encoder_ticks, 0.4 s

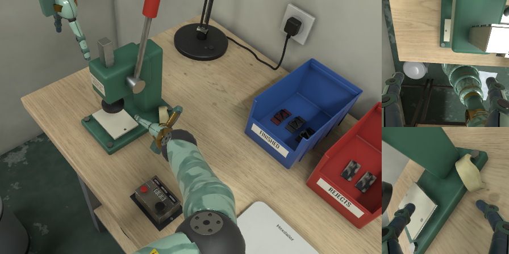R joints 92 18 -116 81 136 -11 82, 477 90 55, 25 78 -57, 60 -59 -55, 65, tips 0 -38 97, 0 37 97. L joints 127 54 -105 102 111 -98 137, 386 210 255, 0 0 -100, 0 -100 0, 83, tips 0 50 96, 0 -49 97. Torso joints 376. Camera 176 -289 664, 47 41 -78, 73 -67 9
3094,2258,725,2970,3597,1921,2985,65,0,-38,97,0,37,97,3497,2661,855,3205,3312,933,3605,83,0,50,96,0,-49,97,376

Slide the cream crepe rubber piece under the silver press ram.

3161,2196,638,2930,3622,1917,3240,65,0,-38,97,0,38,97,3495,2662,854,3207,3310,935,3605,83,0,50,96,0,-49,97,378
